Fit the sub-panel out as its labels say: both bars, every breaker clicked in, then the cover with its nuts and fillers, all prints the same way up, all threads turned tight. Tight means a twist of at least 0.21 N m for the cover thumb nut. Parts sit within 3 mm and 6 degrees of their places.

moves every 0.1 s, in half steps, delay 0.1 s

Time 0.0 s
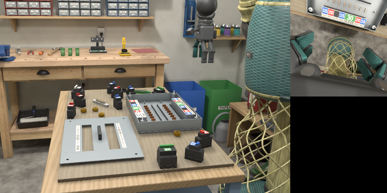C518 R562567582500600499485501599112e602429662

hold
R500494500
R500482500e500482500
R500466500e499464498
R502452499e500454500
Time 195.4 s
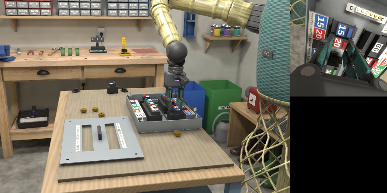C518 R530613566499600499402499481033e519503673

R500526500
R500530500
hold
R500526500
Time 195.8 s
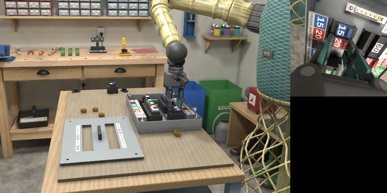C518 R530614565499600499402499481033e519503673

R500514500
R502500499e499502496
R502496499e499502496
hold
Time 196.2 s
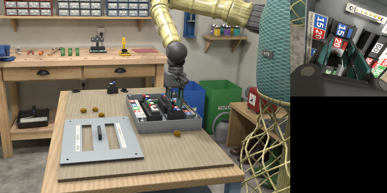C518 R530614565499600499402499481033e519503673

R502494499
hold
hold
R502498499500500500500
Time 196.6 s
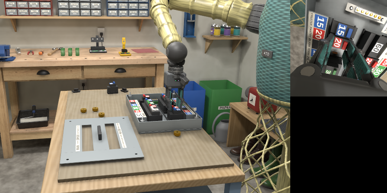C518 R530614565499600499402499481033e519503673

hold
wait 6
R500500500500500500515
hold
hold
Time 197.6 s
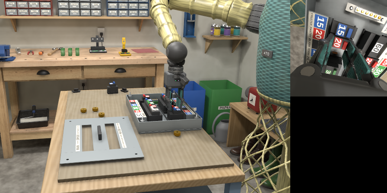C518 R530614565499600499402499481034e519503673

hold
R502498499
R502490499502500499500
R500478500
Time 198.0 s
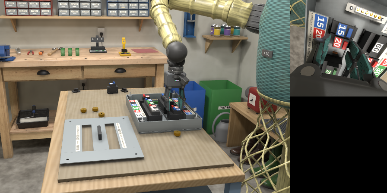C518 R530613566499600499402499481048e519503673

R497462503503504501500
R492454509501510502500e515480520
R481462525500522500500e523490536
R466478543500536500500e530498555
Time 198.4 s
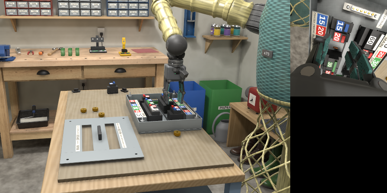C518 R529607566499600500401499485048e521499675

R452490563500554500500e539508569
R440498578500568500500e547514581
R431500589502576499500e553518586
R429500594502580499500e555520581
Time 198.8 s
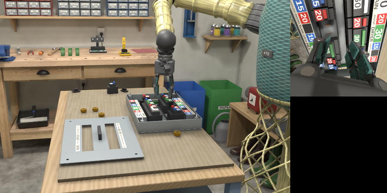C518 R519603579499600500403499522048e529500690

R427500595500582500500e558520575
R427500595500582500500e554518566
R427500597502582499500e549518557
R429498594503582501500e544518548
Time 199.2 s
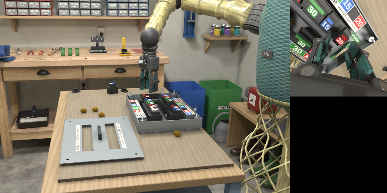C518 R502604603500600500439500579048e541505707

R427498595503584501500e543516545
R426500593503582501500e535514535
R427500595503582501500e531516529
R427500595503582501500e528514526
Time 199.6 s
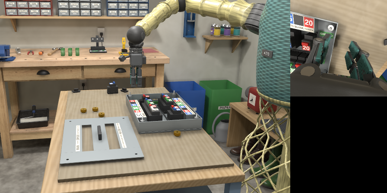C518 R488604621500600500489500599048e550508716

R427500595501582502500e521510518
R427500595501582502500e515506512
R426498593501582502500e512508511
R427496590503580501500e506506506
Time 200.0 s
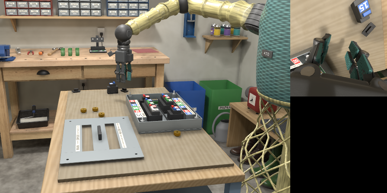C518 R470604645501600500555500583048e555511721

R436498583503572501500
R444502572503564501500
R457506553501548502500
R473510532501530502500
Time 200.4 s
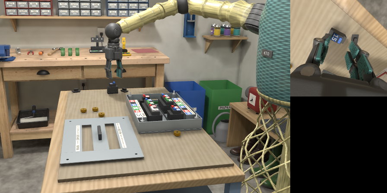C518 R458604661501600500587499549048e556512721

R486514515501514502500
R495514504503504501500
R499508498
R501502497500500500500
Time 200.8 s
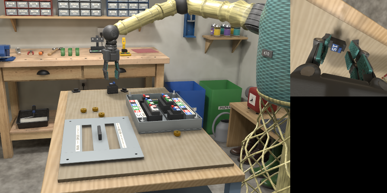C518 R454607666500600500593500536048e554512720

hold
hold
hold
hold
R501498496
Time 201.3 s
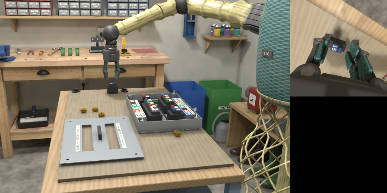C518 R454607666500600500593500536048e554512720

hold
R501498497
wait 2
R501504497500504500500
R503512497500506500500
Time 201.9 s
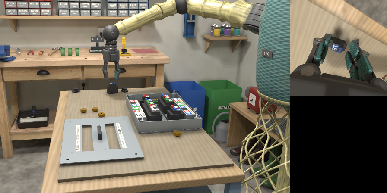C518 R454607665500600500593500536048e554512720

R503528497501506502500
R501538497501506502500
R501532497e492510494
R501518497e497508499
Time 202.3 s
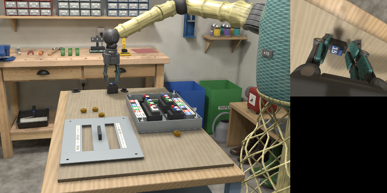C518 R454613665500600500595500531048e553513719

R502508499e497506499
R502500499e497502499
Re500500500
R501498497500500500478
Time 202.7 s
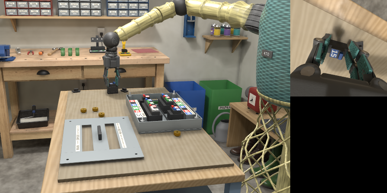C518 R454616665500600500595500531048e552514719

hold
hold
hold
hold
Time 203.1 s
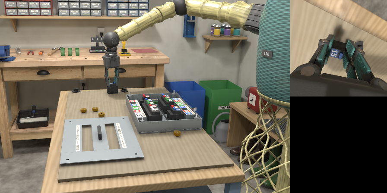C518 R454616665500600500595500531033e552514719

R500492500
R500486500500500500490
R501468497
R501454497
R501444497
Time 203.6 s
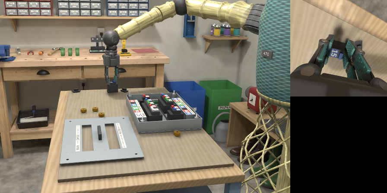C518 R454613665500600500595500531033e553513719

R502448499e511496509
R499462498
R501480497
hold
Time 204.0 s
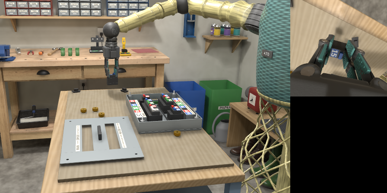C518 R454603665500600500595500531033e555512721

hold
hold
R502490499
R501482497
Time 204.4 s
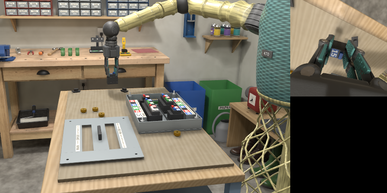C518 R454602665500600500595500531033e555511721

R504464492500494500500
R510452486500488500500
R524458471500474500500
R539472453500458500500
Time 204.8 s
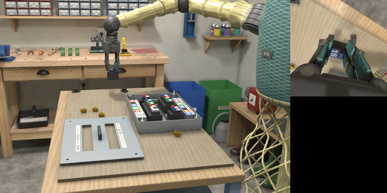C518 R456595663500600500593500537033e557510722

R552486436502442499500
R563494424502430499500e503504503
R566498416499424498500e501506502
R569500413497420499500
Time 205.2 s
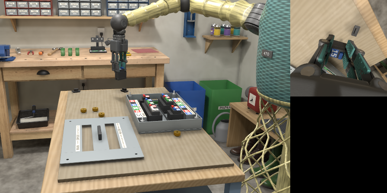C518 R467592649499600501567500574033e558509723

R571500410499418498500
R573498410499418498500
R573498410499418498500
R573498410499416498500e476490481
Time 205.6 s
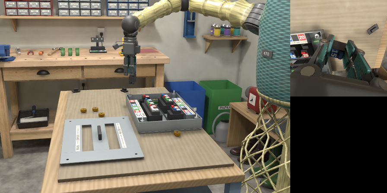C518 R482592630499600501512499599033e557508721

R571498410499418498500e470490474
R571500410497418499500e469486471
R571500410497418499500e465482465
R571498410500418500500e458480457
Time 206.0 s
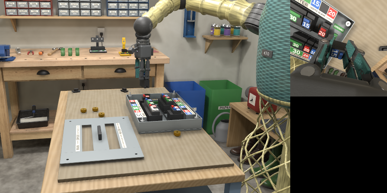C518 R496592613499600500459499591033e551505716

R571498412500418500500e456478452
R571500412499418498500e454476446
R571498412499418498500e450480439
R569498413499420498500e448480433
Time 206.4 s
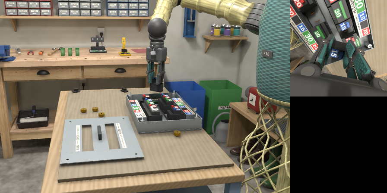C518 R513592592499600500410499543033e541500705

R563500419497428499500e453480431
R556502428497436499500e458484434
R543506447499450498500e465492448
R530518464499466498500
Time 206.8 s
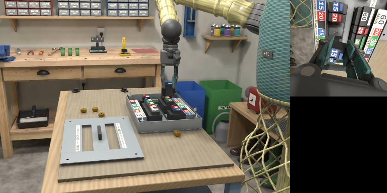C518 R526592576499600500400499493033e531496691

R514538480497482499500
R506558492
R501564497500498500500e483532482
R500560500e485534486
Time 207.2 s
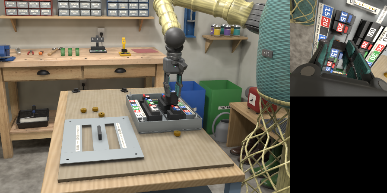C518 R529602572500600499402500481033e526498684

R500540500
R500520500
hold
R502500499
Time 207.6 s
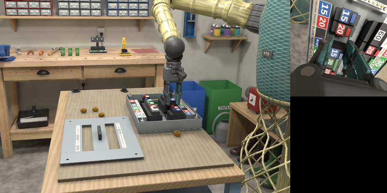C518 R529610572500600499402500481033e523503682

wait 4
R500500500
hold
hold
hold
R501500502
R501502502
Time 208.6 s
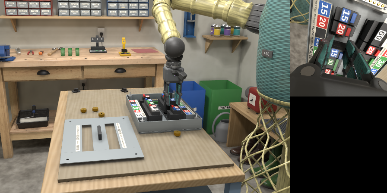C518 R529610572500600499402500481033e523503682

R501506502
R500510500
R500512500
R500512500
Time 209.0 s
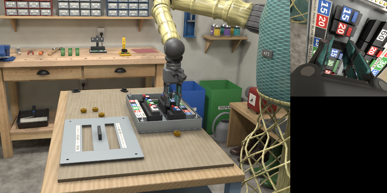C518 R528612573500600499402500481033e523504682

R502510499
R502508499
hold
hold
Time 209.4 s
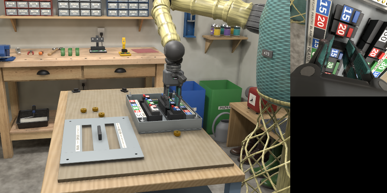C518 R529614573500600499402500481033e523505681

R500508500
R500512500
R500516500
R500520500
R500526500
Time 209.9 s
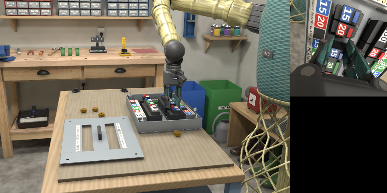C518 R529614573499600500402499481033e522504681

R500528500
R501528502
R501526502e499522503
R501512502e502516506
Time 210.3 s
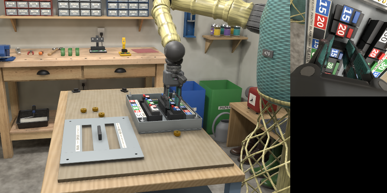C518 R529614572499600500402499481033e522504680

R501500502
R501496502
R500494500
hold
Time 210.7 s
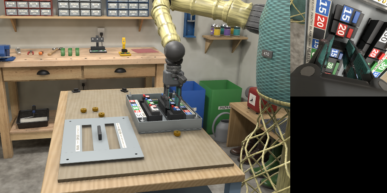C518 R529614573499600500402499481033e522505681

hold
R500498500500500500500
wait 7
R500500500500500500515
hold
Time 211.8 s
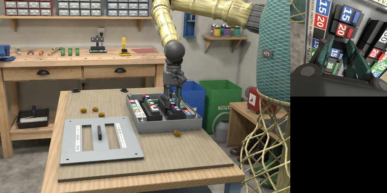C518 R529614573499600500402499481033e522505680

hold
hold
R501496497
R502488499
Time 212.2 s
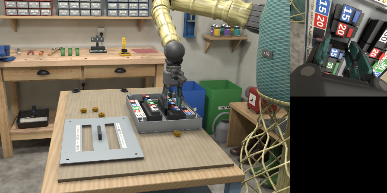C518 R528614573499600500402499481048e522505681

R500476500498500501488
R495460498
R489452491e508478504
R471462476e496484489
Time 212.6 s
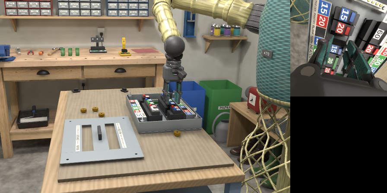C518 R528609572499600499402499481036e524502682

R450478460e484486465
R430492444501502497500e472492444
R413498431e466500431
R401500422e464500419
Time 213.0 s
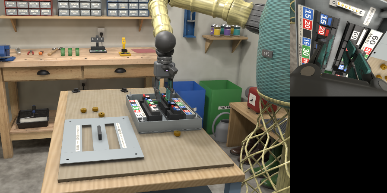C518 R516603563500600500402500481036e521499675

R396500419e465504417
R393500416499500503500e467510416
R393500416e471510415
R394500418e473514410
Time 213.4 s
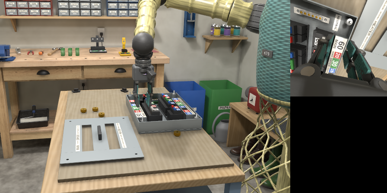C518 R496603548501600500402501482036e513500658

R394500418e475520409
R396500419e478526410
R401500422e482526411
R411504431e487522413
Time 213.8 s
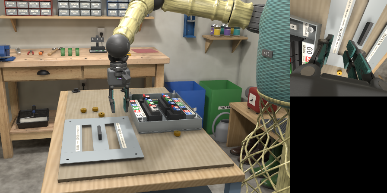C518 R471603528501600500402501482036e508504638

R426508443e491522425
R448522461e493526443
R469534477e495530468
R487534492
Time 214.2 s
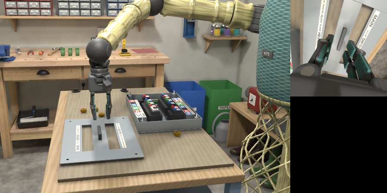C518 R457606517501600500402501482036e506510621

R497524497
R500512500
hold
hold
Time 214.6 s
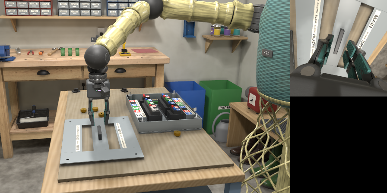C518 R456611517500600499402500482036e505513619

hold
R500504500
R500510500
R502526499
R502538499
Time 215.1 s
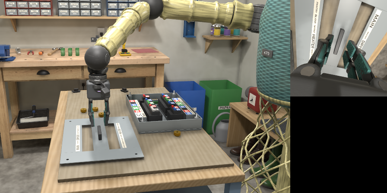C518 R456611517500600499402500482036e505514619

R500546500
R500544500e497530492
R502532499
R500516500
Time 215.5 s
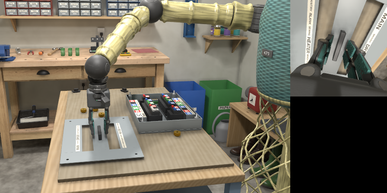C518 R456621517500600500402500482036e505519617

R498502501
hold
R502500499500500500464
hold
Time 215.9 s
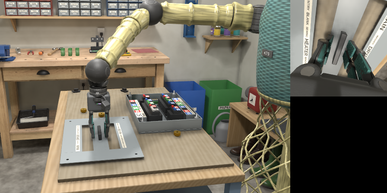C518 R456623517500600499402500482036e505520617

hold
hold
hold
R500496500
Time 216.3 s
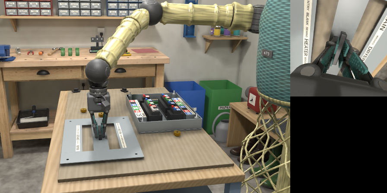C518 R456623517500600499402500482012e505520617

R500492500
R500480500
R500466500
R502450499
R502442499e501476508
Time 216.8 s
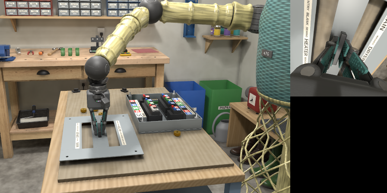C518 R456619517500600499402500482012e505518617

R502446499
R500458500
R501472497
R501484497
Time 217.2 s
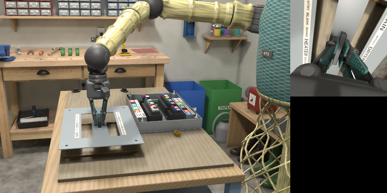C518 R456610517500600499402500482012e505513619

R501490497503500501500
hold
hold
hold
